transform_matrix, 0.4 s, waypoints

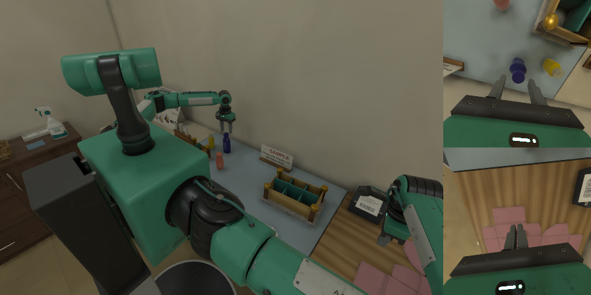R 459 -539 181, 1 0 -100, 100 10 1, 4. L 677 300 162, 1 0 -100, -13 99 0, 49. Base. Camera -91 -458 772, 57 60 -56, 70 -71 -6
right matrix: -0.098 0.995 0.006 0.459 0.995 0.098 0.002 -0.539 0.001 0.006 -1.000 0.181; gripper: 0.004
left matrix: -0.992 -0.126 0.008 0.677 -0.125 0.992 0.005 0.300 -0.008 0.004 -1.000 0.162; gripper: 0.049
base: 0.000 0.000 0.000

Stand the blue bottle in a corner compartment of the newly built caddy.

right matrix: -0.098 0.995 0.005 0.460 0.995 0.098 0.002 -0.539 0.002 0.005 -1.000 0.180; gripper: 0.007
left matrix: -0.992 -0.126 0.007 0.675 -0.126 0.992 0.005 0.302 -0.008 0.004 -1.000 0.137
